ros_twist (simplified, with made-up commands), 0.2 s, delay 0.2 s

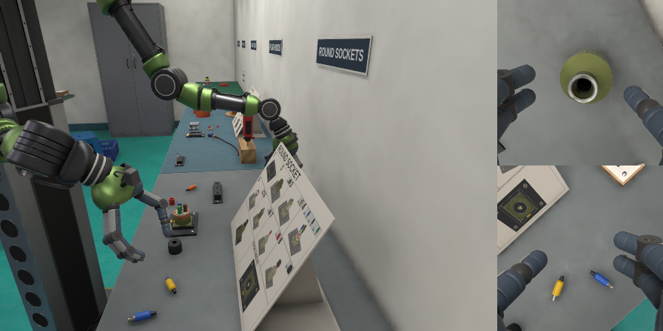R 488 -308 192, 55 -11 -82, -30 -95 -7, 58, tips 0 -38 145, 12 37 147, -12 37 147. L 643 309 91, -8 18 -98, 94 -32 -14, 78, tips 0 48 145, 12 -47 146, -12 -47 146. Base. Camera 777 -728 531, -23 90 -37, 97 24 0

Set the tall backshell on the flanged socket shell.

right_twist: {linear: {x: 0.000, y: 0.000, z: 0.000}, angular: {x: 0.00, y: 0.00, z: 0.00}}
right_gripper: {position: 0.058}
right_thumb: {thumb_x: 0.000, thumb_y: 0.000, thumb_z: 0.000}
right_index: {index_x: 0.000, index_y: 0.000, index_z: 0.000}
right_middle: {middle_x: 0.000, middle_y: 0.000, middle_z: 0.000}
left_twist: {linear: {x: 0.000, y: -0.002, z: -0.064}, angular: {x: 0.00, y: 0.00, z: 0.00}}
left_gripper: {position: 0.063}
left_thumb: {thumb_x: 0.000, thumb_y: -0.015, thumb_z: 0.000}
left_index: {index_x: 0.000, index_y: 0.016, index_z: 0.000}
left_middle: {middle_x: 0.000, middle_y: 0.015, middle_z: 0.000}
cmd_vel: {linear: {x: 0.000, y: 0.000}, angular: {z: 0.00}}
